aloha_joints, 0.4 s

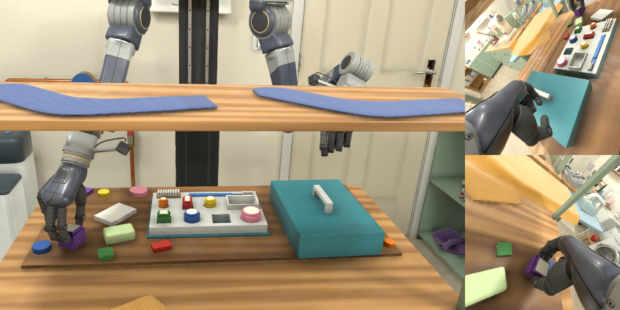R joints 23 34 -27 68 -2 -66 29, 623 -294 49, 0 0 -100, 91 -41 0, 34, tips 15 21 124, 24 71 125, 7 71 125, -10 40 62, -21 39 56. L joints 45 25 -17 101 41 -102 -46, 455 309 151, 0 0 -100, -82 58 0, 11, tips 18 -28 107, 17 -66 108, 6 -44 74, -10 -40 66, -21 -39 60. Torso joints 688. Base. Camera 1468 -67 541, -93 12 -35, 11 99 4
[0.782, 0.441, -0.291, 1.770, 0.712, -1.787, -0.806, 0.12, 0.018, -0.028, 0.107, 0.017, -0.066, 0.108, 0.006, -0.044, 0.074, -0.010, -0.040, 0.066, -0.021, -0.039, 0.060, 0.406, 0.599, -0.478, 1.192, -0.032, -1.153, 0.508, 0.36, 0.015, 0.021, 0.124, 0.024, 0.071, 0.125, 0.007, 0.071, 0.125, -0.010, 0.040, 0.062, -0.021, 0.039, 0.056, 0.688, 0.000, 0.000, 0.000]

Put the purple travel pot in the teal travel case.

[0.782, 0.441, -0.291, 1.770, 0.712, -1.787, -0.807, 0.12, 0.018, -0.028, 0.107, 0.017, -0.065, 0.108, 0.006, -0.044, 0.074, -0.010, -0.040, 0.065, -0.021, -0.039, 0.060, 0.354, 0.614, -0.486, 1.331, -0.025, -1.307, 0.511, 0.20, 0.016, 0.035, 0.121, 0.023, 0.064, 0.124, 0.006, 0.061, 0.122, -0.010, 0.040, 0.058, -0.021, 0.040, 0.053, 0.688, 0.000, 0.000, 0.000]
